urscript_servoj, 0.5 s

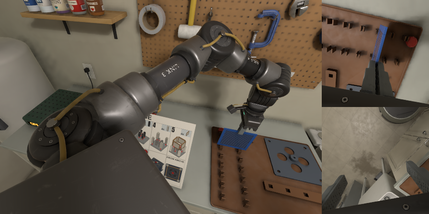R joints 147 62 -125 139 -83 29 161, 343 -390 1239, 0 0 -100, 0 100 0, 110. L joints 101 13 -126 71 -62 21 98, 628 191 1051, 0 0 -100, 78 62 0, 3. Torso joints 883. Base. Head 54 43. Camera 99 67 1584, 43 59 -68, 81 -59 0
servoj([2.5632, 1.0810, -2.1827, 2.4288, -1.4482, 0.4987, 2.8107]) # right
rq_move(0) # right
servoj([1.7680, 0.2198, -2.1951, 1.2306, -1.0779, 0.3655, 1.7169]) # left
rq_move(248) # left
set_torso([0.883])
set_base([0.000, 0.000, 0.0000])
set_head([0.9438, 0.7545])

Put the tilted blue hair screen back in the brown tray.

servoj([2.5615, 1.0785, -2.1826, 2.4266, -1.4470, 0.4985, 2.8107]) # right
servoj([1.7561, 0.2182, -2.1944, 1.2217, -1.0750, 0.3596, 1.7122]) # left
rq_move(255) # left
set_base([0.000, 0.000, -0.0003])
set_head([0.9417, 0.7546])
